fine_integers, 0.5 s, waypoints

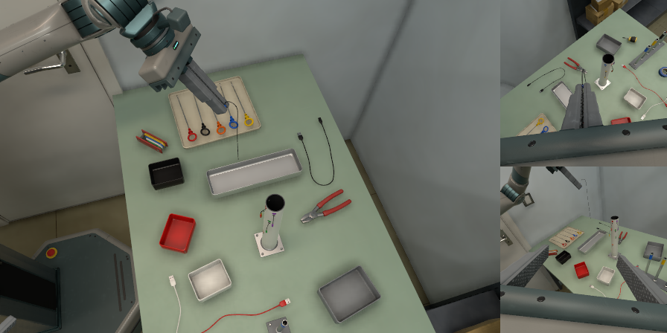R 370 -365 483, 60 69 -41, 62 -72 -31, 128. L 708 -2 484, 49 -31 -82, -54 -84 -1, 2. Camera 644 -453 1063, 13 46 -88, 96 -27 0
37025,-36545,48259,-21519,-5568,-11805,12800,70846,-176,48387,27321,-8049,8682,235

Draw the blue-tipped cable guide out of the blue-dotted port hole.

37052,-36552,48270,-21525,-5575,-11813,12800,68565,2978,37589,28925,-4362,9076,0
